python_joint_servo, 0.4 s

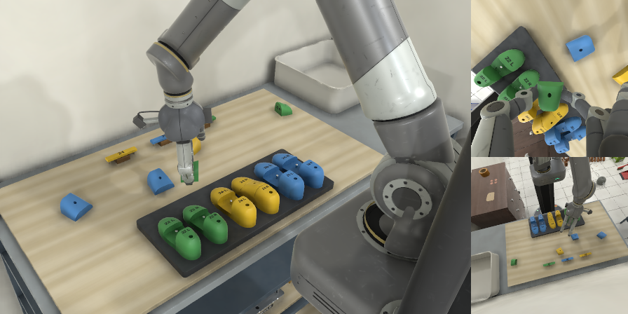R joints -16 28 -3 111 -16 52 38, 536 96 129, -5 -7 -100, 80 -60 0, 39, tips 0 -32 175, 30 127 155, 0 31 177, -30 118 163. Torso joints 769. Base. Camera -168 576 781, 60 -54 -59, -64 -76 3
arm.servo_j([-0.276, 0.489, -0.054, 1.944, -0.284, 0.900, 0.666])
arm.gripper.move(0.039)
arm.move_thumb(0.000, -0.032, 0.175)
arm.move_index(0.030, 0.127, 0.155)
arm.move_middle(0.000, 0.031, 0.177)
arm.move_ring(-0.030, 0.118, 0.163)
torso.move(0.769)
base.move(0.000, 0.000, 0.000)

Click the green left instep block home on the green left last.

arm.servo_j([-0.491, 0.423, -0.145, 2.040, -0.136, 0.903, 1.322])
arm.gripper.move(0.025)
arm.move_thumb(0.000, 0.004, 0.160)
arm.move_index(0.030, 0.126, 0.156)
arm.move_middle(0.000, -0.021, 0.150)
arm.move_ring(-0.030, 0.117, 0.163)
